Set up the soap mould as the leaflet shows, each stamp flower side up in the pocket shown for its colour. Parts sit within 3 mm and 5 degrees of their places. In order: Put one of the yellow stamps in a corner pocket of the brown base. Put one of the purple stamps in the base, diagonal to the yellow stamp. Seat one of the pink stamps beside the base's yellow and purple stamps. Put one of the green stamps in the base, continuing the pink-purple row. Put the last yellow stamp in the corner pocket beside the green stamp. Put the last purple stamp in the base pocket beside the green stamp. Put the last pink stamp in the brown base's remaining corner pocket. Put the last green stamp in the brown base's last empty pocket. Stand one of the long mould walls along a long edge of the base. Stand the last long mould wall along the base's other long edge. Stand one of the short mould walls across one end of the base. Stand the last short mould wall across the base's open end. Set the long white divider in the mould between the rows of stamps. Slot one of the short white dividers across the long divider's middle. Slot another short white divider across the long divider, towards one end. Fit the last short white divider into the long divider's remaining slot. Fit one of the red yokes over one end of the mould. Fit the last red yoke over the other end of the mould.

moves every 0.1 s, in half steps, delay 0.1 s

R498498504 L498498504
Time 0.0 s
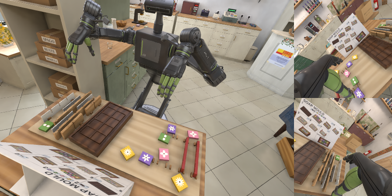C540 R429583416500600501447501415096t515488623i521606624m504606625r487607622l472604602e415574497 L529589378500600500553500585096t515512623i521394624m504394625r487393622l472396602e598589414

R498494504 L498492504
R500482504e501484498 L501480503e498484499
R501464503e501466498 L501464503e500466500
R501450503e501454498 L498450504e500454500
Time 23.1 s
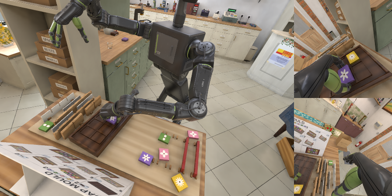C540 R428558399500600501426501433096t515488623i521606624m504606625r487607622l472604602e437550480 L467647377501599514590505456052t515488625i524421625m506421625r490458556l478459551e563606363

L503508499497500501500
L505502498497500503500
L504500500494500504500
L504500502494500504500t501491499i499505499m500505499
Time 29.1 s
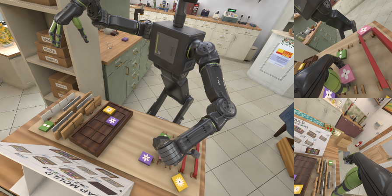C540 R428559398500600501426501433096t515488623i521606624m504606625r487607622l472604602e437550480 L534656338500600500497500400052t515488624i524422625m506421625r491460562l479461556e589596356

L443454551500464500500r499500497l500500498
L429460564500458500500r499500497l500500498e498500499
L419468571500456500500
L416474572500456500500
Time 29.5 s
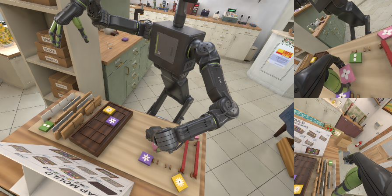C540 R428558399500600501426501433096t515488623i521606624m504606625r487607622l472604602e437550480 L521647348500600499523499403052t515488624i523422626m506421625r490460559l479461553e589596356

L417478574501456503500i500507499r500499498l500499499
L417482574501456507500
L418486572501456512500
L418488572504454515500r500499499l500499499
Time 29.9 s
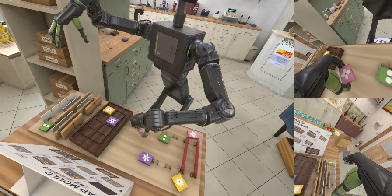C540 R428559399500600501426501433096t515488623i521606624m504606625r487607622l472604602e437550480 L503643364498600499553501415052t515488624i524422626m506421625r490460557l479460552e586600357

L418490572505454518500e487520509
L418494572504456520500
L421496571504458520500r500498499l500499500
L431498563505462518500
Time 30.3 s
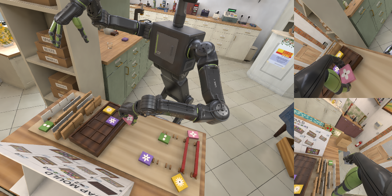C540 R428558399500600501426501433096t515488623i521606624m504606625r487607622l472604602e437550480 L485642379486599500577511437052t515488624i524422626m506421625r490459556l478459551e582605360

L443498551505470513500
L465502532503480508500
L483502518502490505500
hold
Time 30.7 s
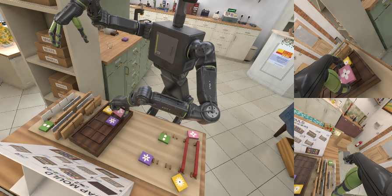C540 R428559399500600501426501433096t515488623i521606624m504606625r487607622l472604602e437550480 L474642388478598500587519454052t515488624i524422626m506421625r490457556l478458551e578610363

hold
L502498501499500502500
hold
hold
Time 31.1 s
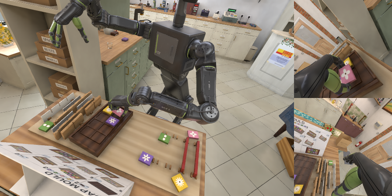C540 R428558399500600501426501433096t515488623i521606624m504606625r487607622l472604602e437550480 L474642388477597500587520454052t515488624i524422626m506421625r490457556l478458551e578610363

L500512500502498501500
L500526500504496500500
L499526502
L501516503502498501500
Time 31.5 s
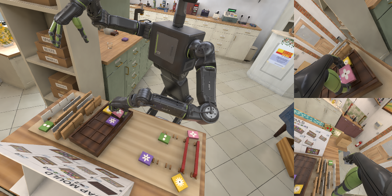C540 R428558399500600501426501433096t515488623i521606624m504606625r487607622l472604602e437550480 L473646388477597502587521456052t515488624i524422626m506421625r490457556l478458551e579612364

L504506502
L506502501503500499500
L504500502506500496500
L502500501506500496500t501491499i499505499m500504499
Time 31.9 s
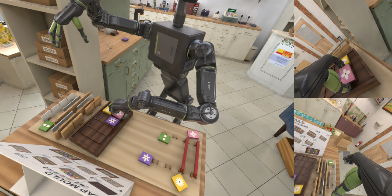C540 R428558399500600501426501433096t515488623i521606624m504606625r487607622l472604602e437550480 L474648388477597504588522457052t515488624i524422626m506421625r490457556l478458551e579612364

L502500501503502497500t500497500i500502500m500501500
L502498501t500501500i500499500m500499500
Lt500503500i500497500m500497500
Lt500504500i500497500m500497500
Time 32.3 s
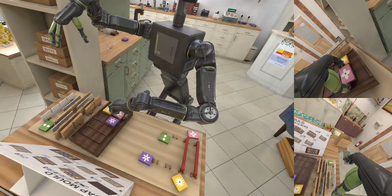C540 R428559399500600501426501433096t515488623i521606624m504606625r487607622l472604602e437550480 L474648388479598506588521457055t515489624i524420626m507420625r490457556l478458551e579612364

hold
Lt500501500
Lt500501500i500499500m500499500
hold
Lt500502500
hold
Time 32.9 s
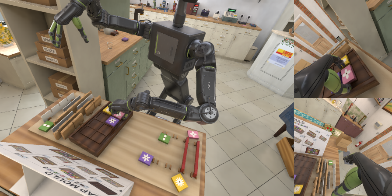C540 R428558399500600501426501433096t515488623i521606624m504606625r487607622l472604602e437550480 L474648388479598506588521457059t515491624i524417626m507417625r490457556l478458551e579612364

hold
L501488503
L507478499
L534474487499500497500i500498500m500499500r500501502l500501501
L565482475499500493500t500504500i500493500m500494500r500501504l501502503
L584490466499500493500l501503504
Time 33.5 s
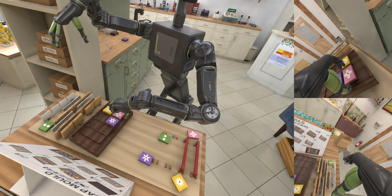C540 R428559399501600501426501433096t515488623i521606624m504606625r487607622l472604602e437550480 L479644386481598505588520457062t515493624i524416626m507416625r490458557l478459552e585609362

L591496465497500492500r500501506l501501505
L592500463497500492500t500501500
L589502464498500490500r499500503l500500503
L589504464498500490500r500500502
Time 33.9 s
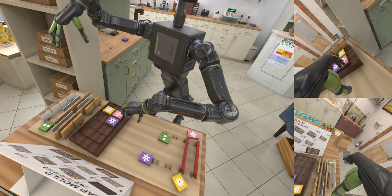C540 R428558399500600501426501433096t515488623i521606624m504606625r487607622l472604602e437550480 L498644378486599504589514457070t515496624i524411626m507411625r490459563l479460557e603601361

L589506464498500490500r500500502l500500502
L589506464498500490500
L589506464498500490500r500501501
L589508464497500492500r500501501
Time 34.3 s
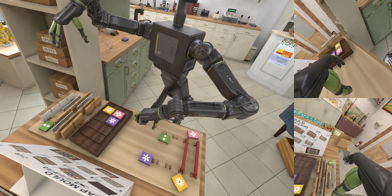C540 R428558399500600501426501433096t515488623i521606624m504606625r487607622l472604602e437550480 L518646369493600502590508457071t515496624i524411626m507411625r490459565l478461559e618590363

L586510467497500492500
L572510472497500492500
L557512478499500493500
L535510485500500496500
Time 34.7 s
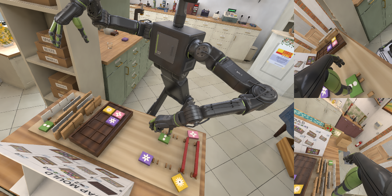C540 R428558399500600501426501432096t515488623i521606624m504606625r487607622l472604602e437550480 L535648362498600500590502457071t515496624i524411626m507411625r490460566l479461559e628579365

L518508495499500497500
hold
L503500503
hold
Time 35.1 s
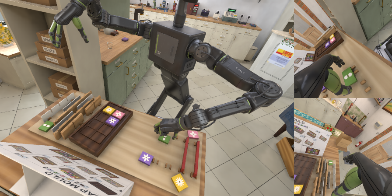C540 R428559399500600501426501433096t515488623i521606624m504606625r487607622l472604602e437550480 L539650361500600500590501457071t515496624i524411626m507411625r490460566l479461559e628578366

hold
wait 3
L498496504
hold
hold
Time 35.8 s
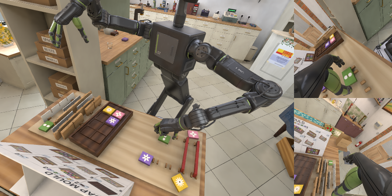C540 R428558399500600501426501433096t515488623i521606624m504606625r487607622l472604602e437550480 L539650361500600500590500457071t515496624i524411626m507411625r490460566l479461559e628578366

hold
L499518502
L499536502
L499536502
L499522502
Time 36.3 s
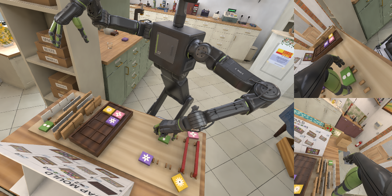C540 R428558399500600501426501433096t515488623i521606624m504606625r487607622l472604602e437550480 L539655361500600500590500457071t515496624i524411626m507411625r490460566l479461559e627581366

L501510503
L501502503
hold
Lt500495500i500504500m500505500
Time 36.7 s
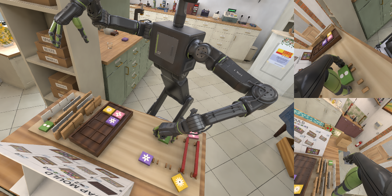C540 R428558399500600501426501433096t515488623i521606624m504606625r487607622l472604602e437550480 L538657361500600500590500457071t515496624i524411626m507411625r490460566l479461559e627582366

hold
Li500504500m500505500
Lt500496500i500504500m500505500
Lt500496500i500505500m500505500
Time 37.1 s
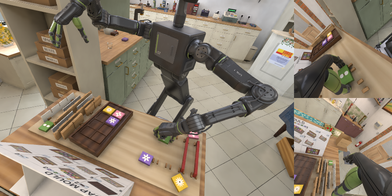C540 R428558399500600501426501433096t515488623i521606624m504606625r487607622l472604602e437550480 L538657361500600500590500457060t515491624i524415626m507417625r490460566l479461559e627582366

Lt500496500i500505500m500505500
Lt500496500i500505500m500505500
Lt500501500i500505500m499500500
Li500505500m500499500
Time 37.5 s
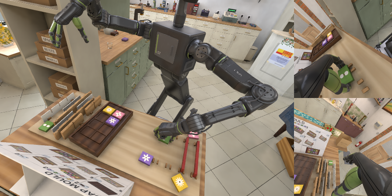C540 R428558399500600501426501433096t515488623i521606624m504606625r487607622l472604602e437550480 L538657361500600500590500457054t515490625i524421626m506421625r490460566l479461559e627582366

Lt500496500i500501500m500502500
Lt501489499i499502499m500505499r500499498l500500498
Lt501485499i499503499m500506499r500500497l501500497
L499496502t501487499i499505499
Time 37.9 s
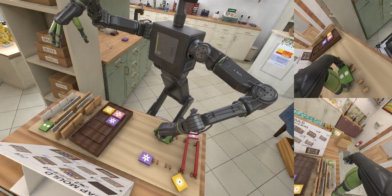C540 R428558399500600501426501433096t515488623i521606624m504606625r487607622l472604602e437550480 L538657361500600500590500457052t515488624i524421625m506421625r490460564l479461558e627582366

L497484503i500507500m500507499r500500497l501499498
L487470505t500488499r500500497l500500498
L458460505l500500498
L426456508i499506499r500500497l500500498e449544481
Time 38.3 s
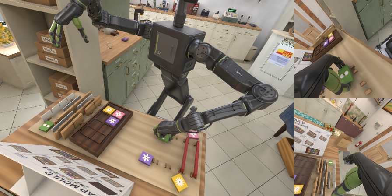C540 R428558399500600501426501433096t515488623i521606624m504606625r487607622l472604602e437550480 L534652361500600500590500457052t515488624i524422626m506422626r490460561l479460555e625583365

L405462509e428556475
L397470508r500499497l500499498
L395476509500502500500
L394480511
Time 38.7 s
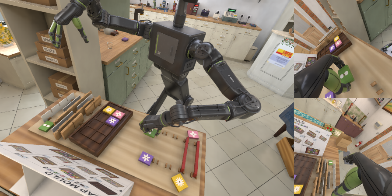C540 R428559398500600501426501433096t515488623i521606624m504606625r487607622l472604602e437550480 L513646362500600500590500456052t515488624i524422625m506422626r491459558l479459553e608595360

L394484511502500501500r499499498l500499498
L392486510506500501500
L393488508508500502500
L393490508508502502500r500498499
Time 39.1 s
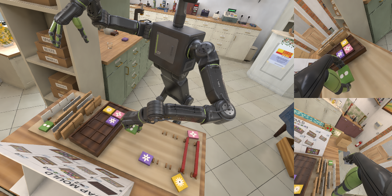C540 R428558399500600501426501433096t515488623i521606624m504606625r487607622l472604602e437550480 L489644363500600505590502456052t515488624i524422625m506422626r490458556l478458551e584602358

L393492508508502502500
L396494510508500502500
L412496510505500503500
L430498508505500503500
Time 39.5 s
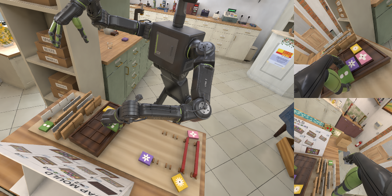C540 R428559399500600501426501433096t515488623i521606624m504606625r487607622l472604602e437550480 L467643365500599511589505455052t515488624i524422625m506422626r490457556l478458551e561603362

L456500504
L479500502501500503500
L496500500
hold
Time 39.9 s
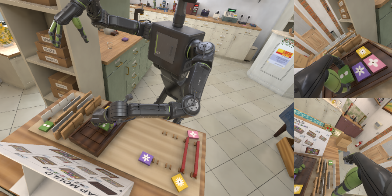C540 R428558399500600501426501433096t515488623i521606624m504606625r487607622l472604602e437550480 L461643365499599513589506455052t515488624i524422625m506422626r490457556l478458551e555602364

L502498501
hold
hold
hold
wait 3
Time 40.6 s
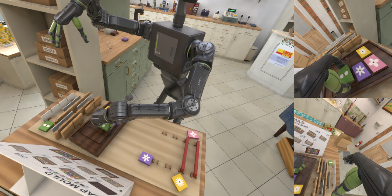C540 R428558399500600501426501433096t515488623i521606624m504606625r487607622l472604602e437550480 L461643365499599512589507455052t515488624i524422625m506422626r490457556l478458551e555602364

L503510499
L504520500497500501500
L504520502
L502514501
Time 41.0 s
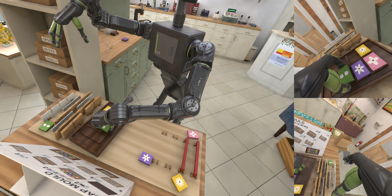C540 R428559399500600501426501433096t515488623i521606624m504606625r487607622l472604602e437550480 L461647365498599511589507455052t515488624i524422625m506422626r490457556l478458551e555604364

L503508499499500502500
L504502500497500503500
L504500500494500504500
L504500502492500503500t500491500i500504500m500505499
